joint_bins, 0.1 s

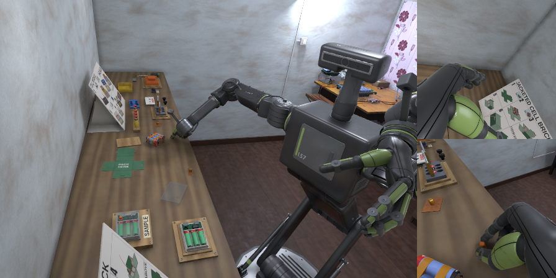R joints 93 95 -123 97 -138 91 2, 247 -710 22, 27 -56 -79, -90 -44 1, 1, tips 15 35 124, 16 58 126, 6 44 69, -9 41 62, -21 40 55. L joints 131 60 -83 121 67 -97 144, 475 258 475, 79 -39 -48, -39 -92 10, 96, tips 15 12 123, 21 -106 124, 4 -106 125, -13 -107 122, -28 -104 102. Torso joints 384. Base. Camera 871 390 755, -53 -68 -51, -81 57 8

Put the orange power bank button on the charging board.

129 134 134 138 123 133 121 0 128 128 128 128 128 128 128 128 128 128 128 128 128 128 128 128 128 128 128 128 128 128 255 128 128 128 128 128 128 128 128 128 128 128 128 128 128 128 128 128 128 128
